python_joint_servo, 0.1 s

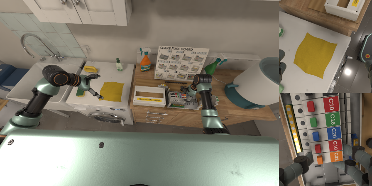R joints 10 22 93 22 -102 9, 470 -361 82, 1 0 -100, 99 -14 1, 33, tips 0 -25 145, 12 31 147, -12 19 145. L joints -3 51 131 62 -83 50, 439 270 256, 35 -32 -88, -92 -32 -25, 126, tips 0 75 145, 12 -74 147, -12 -74 147. Torso joints 925. Base. Camera 120 1 759, 49 1 -87, 3 -100 0
right.servo_j([0.173, 0.377, 1.620, 0.381, -1.778, 0.158])
right.gripper.move(0.033)
right.move_thumb(0.000, -0.025, 0.145)
right.move_index(0.012, 0.031, 0.147)
right.move_middle(-0.012, 0.019, 0.145)
left.servo_j([-0.052, 0.895, 2.278, 1.074, -1.456, 0.864])
left.gripper.move(0.126)
left.move_thumb(0.000, 0.075, 0.145)
left.move_index(0.012, -0.074, 0.147)
left.move_middle(-0.012, -0.074, 0.147)
torso.move(0.925)
base.move(0.000, 0.000, 0.000)

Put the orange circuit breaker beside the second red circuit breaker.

right.servo_j([0.173, 0.382, 1.638, 0.386, -1.793, 0.162])
right.gripper.move(0.019)
right.move_thumb(0.000, -0.019, 0.143)
right.move_index(0.012, 0.021, 0.145)
right.move_middle(-0.012, 0.023, 0.146)
left.servo_j([-0.062, 0.912, 2.283, 1.080, -1.439, 0.872])
base.move(0.000, 0.000, -0.001)
